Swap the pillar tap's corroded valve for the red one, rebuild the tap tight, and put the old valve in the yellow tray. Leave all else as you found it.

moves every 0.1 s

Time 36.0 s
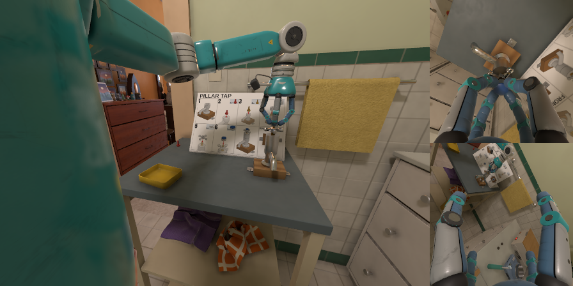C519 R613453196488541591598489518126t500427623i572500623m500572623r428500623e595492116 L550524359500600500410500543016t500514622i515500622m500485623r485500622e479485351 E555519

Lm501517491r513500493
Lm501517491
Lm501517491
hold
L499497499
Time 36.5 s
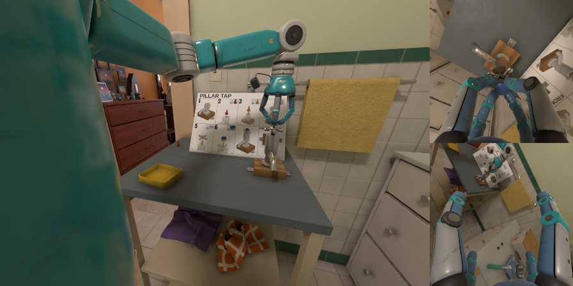C519 R613453196488541591598489518126t500427623i572500623m500572623r428500623e595492116 L550524359500600500410500544017t500515622i515500623m500485623r485500622e479484351 E555519

L497490499500501500500
L493484500500502500500
L481487499500506500500
L468496499500510500500e467493508
L458509499500515500500e456494509
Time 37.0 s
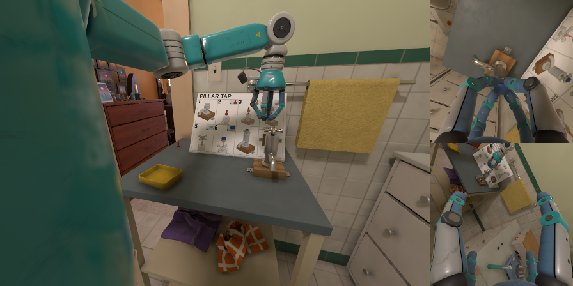C519 R613454196488540591598489518126t500427623i572500623m500572623r428500623e595493116 L540521359500600500416500554017t500515622i515500623m500485623r485500622e471482353 E555519

L454520498500519500500
L456530498499522500500
L462534499499524499500t500489494i484499491m501518490r514500493
L468542498499525500500i485499492m501517491
L474545498500525500500m501517490r513500493e476517497
